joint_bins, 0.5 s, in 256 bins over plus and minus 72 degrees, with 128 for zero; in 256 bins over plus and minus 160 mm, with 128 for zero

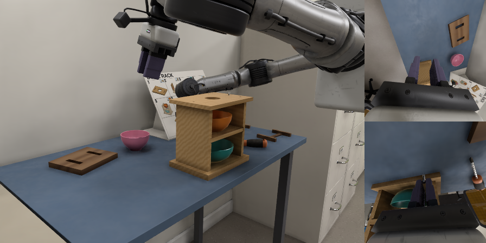R joints 72 9 -90 72 -85 89 72, 496 29 64, -37 6 -93, -15 -99 0, 8. L joints 134 80 -119 129 88 -91 -66, 401 401 319, 27 12 -96, 90 -39 20, 26. Torso joints 331. Base. Camera -71 915 368, 57 -79 -24, -81 -59 1

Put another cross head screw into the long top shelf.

145 128 139 124 140 138 148 0 128 128 128 128 128 128 128 69 128 128 128 128
